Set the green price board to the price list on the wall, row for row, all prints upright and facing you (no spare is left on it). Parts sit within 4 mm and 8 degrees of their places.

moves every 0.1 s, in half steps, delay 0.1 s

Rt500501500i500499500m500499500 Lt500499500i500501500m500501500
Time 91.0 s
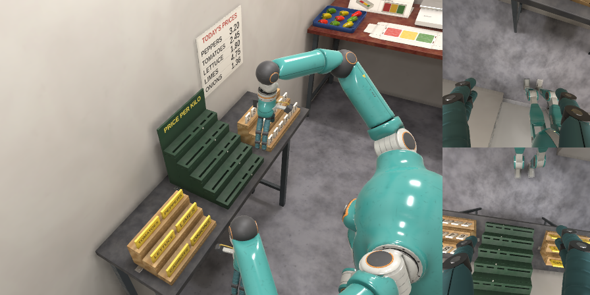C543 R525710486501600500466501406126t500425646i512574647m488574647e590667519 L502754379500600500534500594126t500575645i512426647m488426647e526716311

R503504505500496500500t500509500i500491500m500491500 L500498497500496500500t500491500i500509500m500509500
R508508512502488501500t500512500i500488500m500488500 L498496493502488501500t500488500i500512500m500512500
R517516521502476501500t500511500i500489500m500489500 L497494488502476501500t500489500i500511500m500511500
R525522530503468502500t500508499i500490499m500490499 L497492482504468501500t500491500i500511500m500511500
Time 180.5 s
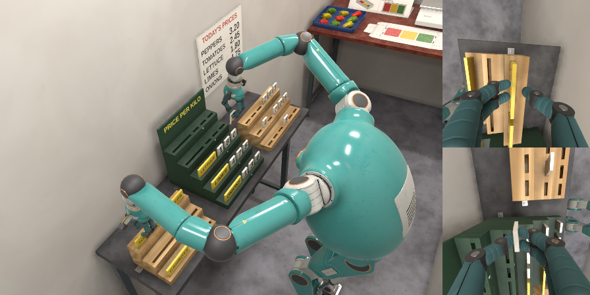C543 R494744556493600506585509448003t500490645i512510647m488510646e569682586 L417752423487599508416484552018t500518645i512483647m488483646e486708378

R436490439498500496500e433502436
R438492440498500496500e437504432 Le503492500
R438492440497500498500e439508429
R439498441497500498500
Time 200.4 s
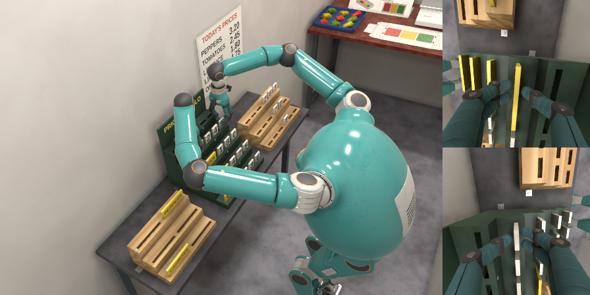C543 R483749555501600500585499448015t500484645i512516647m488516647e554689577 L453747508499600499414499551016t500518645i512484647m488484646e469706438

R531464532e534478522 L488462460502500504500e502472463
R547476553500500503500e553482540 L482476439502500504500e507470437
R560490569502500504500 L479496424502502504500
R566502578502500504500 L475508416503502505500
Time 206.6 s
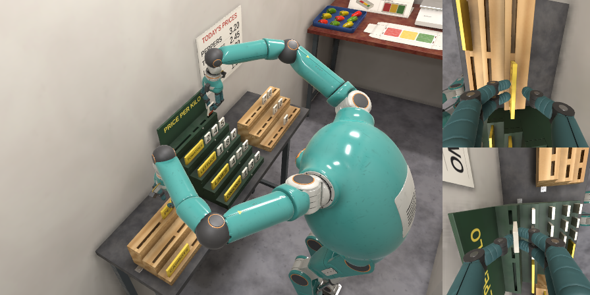C543 R472730552487599511584517448003t500489645i512509647m488509646e551681568 L435753452487599508416484552018t500518645i512483646m488483647e482704385

R448512446502500501500
R461514459
R474510474500500503500
R486508486
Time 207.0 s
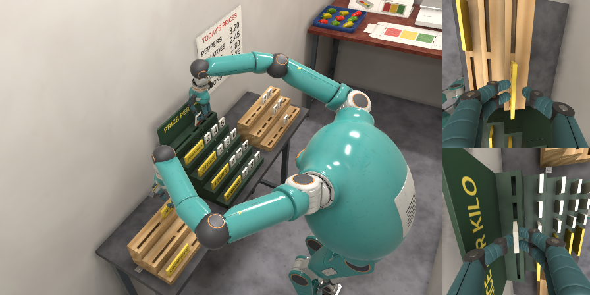C543 R460733540487598512584517448003t500489645i512509647m488509646e540686552 L435753452487599508416484552018t500518645i512483646m488483647e482704385

R494504495
hold
hold
R502508501
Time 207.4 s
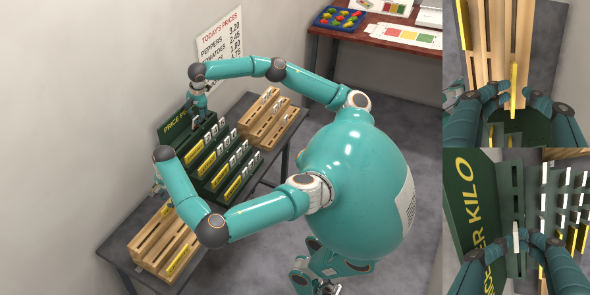C543 R458734538486598511584518448003t500489645i512509647m488509646e539688549 L435753452487599508416484552018t500518645i512483646m488483647e482704384

R502518501499498502500
R502524501
R502522501499500502500
R496518502502500504500e507498511
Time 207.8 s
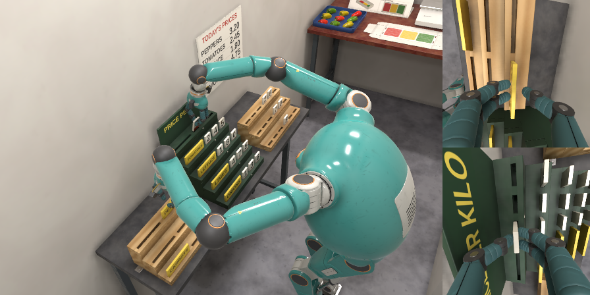C543 R459737538485598511584519449003t500489645i512509647m488509646e539689552 L435753452487599508416484552018t500518645i512483646m488483647e482704384

R493512505505500509500e508490512 Le499502502
R493510505507500513500
R498516503507500511500
hold
